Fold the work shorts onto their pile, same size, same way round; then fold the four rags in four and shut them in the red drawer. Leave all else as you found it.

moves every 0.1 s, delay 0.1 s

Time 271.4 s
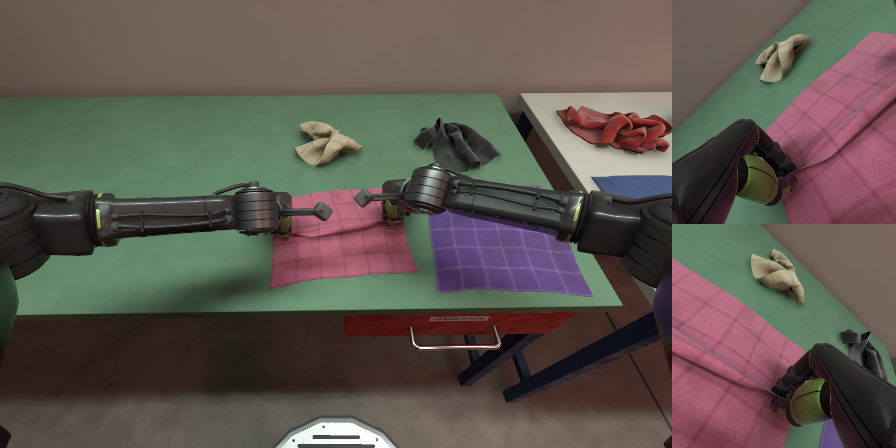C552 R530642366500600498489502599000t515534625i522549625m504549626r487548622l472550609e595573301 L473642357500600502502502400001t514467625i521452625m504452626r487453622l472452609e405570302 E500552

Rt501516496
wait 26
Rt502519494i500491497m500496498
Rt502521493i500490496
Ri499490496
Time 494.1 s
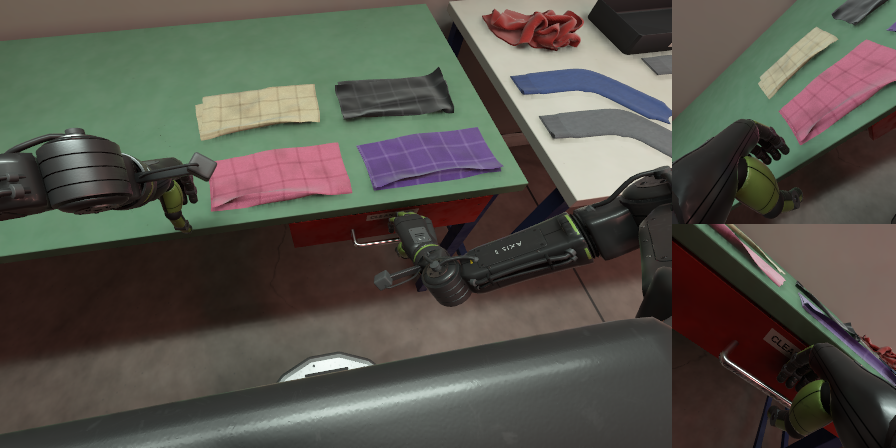C560 R536668336495595531483469594032t515523624i521570625m504570625r488571621l473573609e600582302 L439614321502599490517490402046t515484624i521423625m504423625r487422622l473420609e375548267 E490560

hold
R500499501
hold
Rt500504500i500495500m500496500r500496500l500496500
R500501502
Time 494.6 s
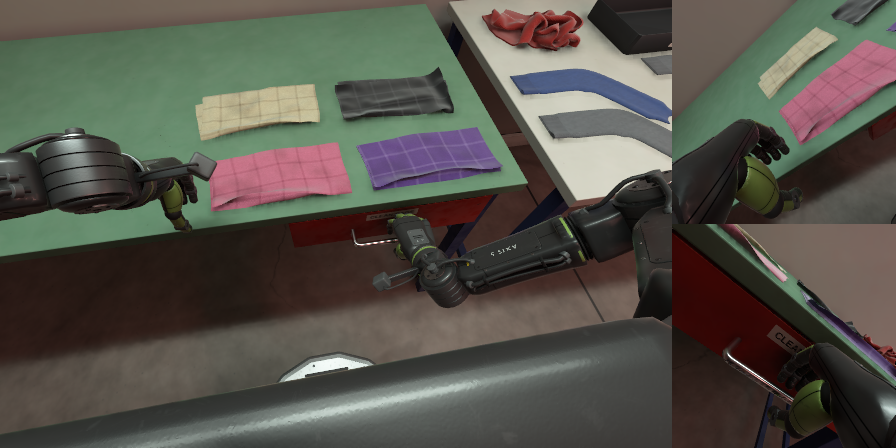C560 R536669336495595531484469593031t515523624i521570625m504569625r488571621l473573609e600582303 L439614321502599490517490402046t515484624i521423625m504423625r487422622l473420609e375548267 E490560

R500502502i500495500m500496500r500496500l500495500
R500503502t500503500i500495500m500496500r500496500l500495500
R500502502t500503500i500495500m500496500r500496500l500495500
R500501501i500495500m500496500r500496500l500495500
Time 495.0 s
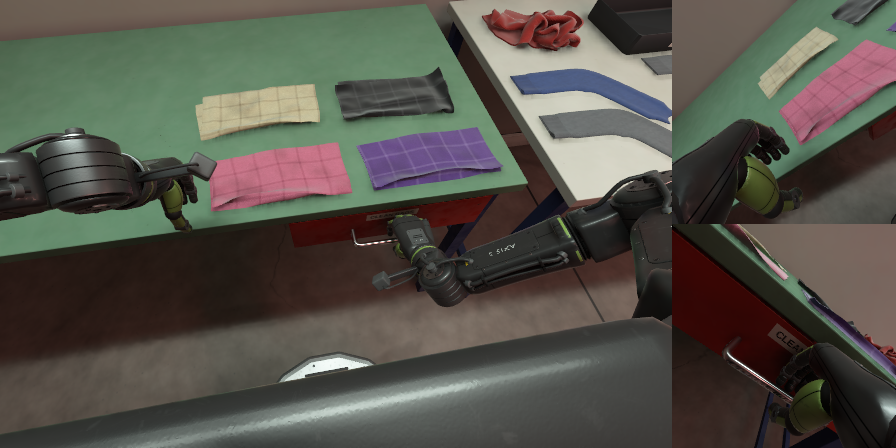C560 R536670337495595531484469593020t515528624i521563625m504562625r488566621l473567609e599583303 L439614321502599490517490402046t515484624i521423625m504423625r487422622l473420609e375548267 E490560

Rt500503501i500495500m500496501r500496500l500494500
Rt500503501i500495500m500496501r500496500l500494500
Rt500504500i500495500m500496500r500496500l500494500
Rt500506500i500494500m500494500r500496500l500494500
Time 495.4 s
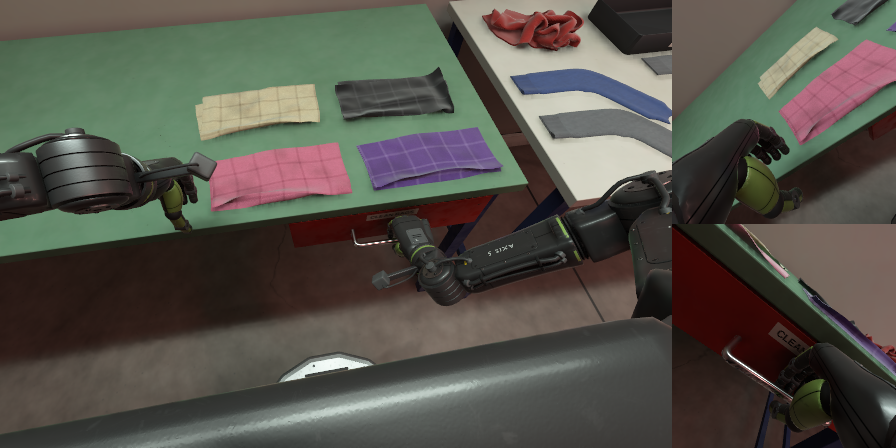C560 R536671338495595531484469594011t516531625i521557626m504557626r488561621l472559610e599583303 L439614321502599490517490402046t515484624i521423625m504423625r487422622l473420609e375548267 E490560

Rt499506500i500494500m500494500r500496500l500494500
Rt499505500r500496500
Rt500506499i500499499r500496500l500500499
Rt501511496i499492497m500498498r500490500l501498499
